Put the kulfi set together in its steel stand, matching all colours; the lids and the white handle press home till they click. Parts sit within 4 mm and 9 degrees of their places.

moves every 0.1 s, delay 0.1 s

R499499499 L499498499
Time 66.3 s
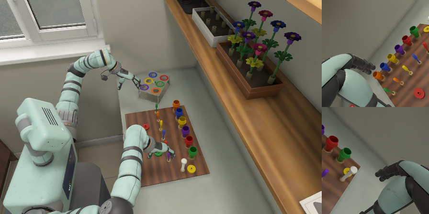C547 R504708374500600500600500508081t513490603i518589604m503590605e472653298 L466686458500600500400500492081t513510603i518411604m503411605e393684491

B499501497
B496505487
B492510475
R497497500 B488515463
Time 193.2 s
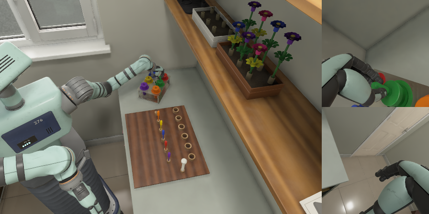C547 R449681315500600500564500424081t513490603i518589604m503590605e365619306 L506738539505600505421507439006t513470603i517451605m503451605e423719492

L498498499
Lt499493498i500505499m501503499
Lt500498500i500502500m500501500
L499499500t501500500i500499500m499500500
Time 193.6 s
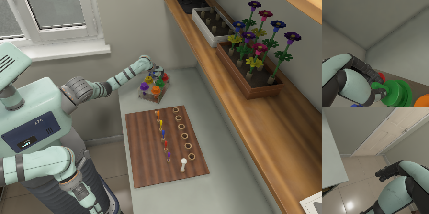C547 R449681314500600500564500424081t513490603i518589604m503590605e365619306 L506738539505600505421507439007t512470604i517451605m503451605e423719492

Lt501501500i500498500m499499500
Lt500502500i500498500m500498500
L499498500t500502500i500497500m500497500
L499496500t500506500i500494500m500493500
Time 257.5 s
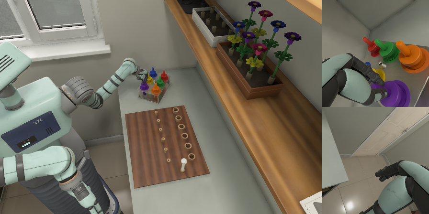C547 R449681315500600500564500424081t513490603i518589604m503590605e365619306 L480738530501600501431502428006t513471604i517455605m503451605e410731479

Lt500500499i500499500m500499500
Lt500501500i500498500m500499500
Lt500502500i500498500m500498500
L499498500t500503500i500497500m500497500
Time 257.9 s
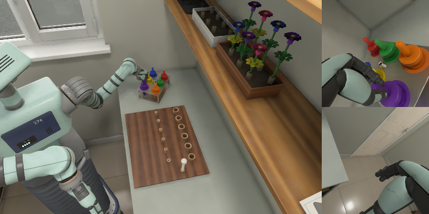C547 R449681315500600500564500424081t513490603i518589604m503590605e365619306 L480738531501600501431502428008t513472604i518454605m503450606e410731479

L499496500t500506500i500492500m500494500
L499487500t500507500i500490500m500493500e506498503
L499478501t500504500
L503480506499501501500t500502500i500495500
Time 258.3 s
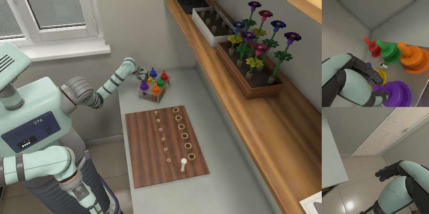C547 R449681315500600500564500424081t513490603i518589604m503590605e365619306 L480736531501600501431502428019t513477605i518447605m503444606e411731480

L506488511m500499499
L506497511
L503503507
L501507502
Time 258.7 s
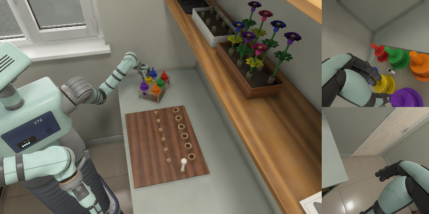C547 R449681315500600500564500424081t513490603i518589604m503590605e365619306 L483731534500600500430500428025t513479605i518442605m503442605e415727484

L499509500
L498511500
L498515501
Lt500503501
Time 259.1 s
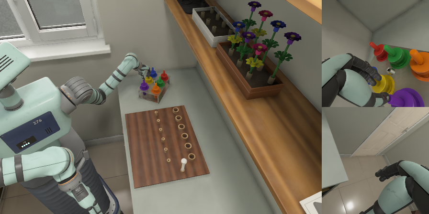C547 R449681314500600500564500424081t513490603i518589604m503590605e365619307 L483733535500600500430501428023t513477604i518442605m503442605e415727484

L501513502
L502509503t499506502
L502504503t499507502
L501499502t500507502
